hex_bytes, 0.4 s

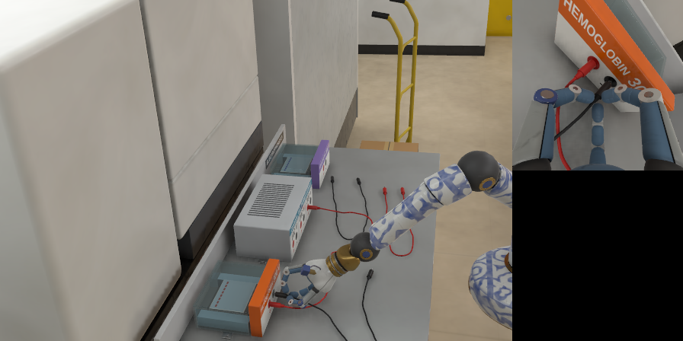R 3 1067 1308, -81 59 3, -4 -12 99, 13, tips 0 -14 132, 13 8 132, -13 8 133. Base. Camera 1109, -3 47 88, 100 7 0

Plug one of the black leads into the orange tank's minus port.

81C809819800800800FFF8008268047E07E57EF8387D87F2800800800
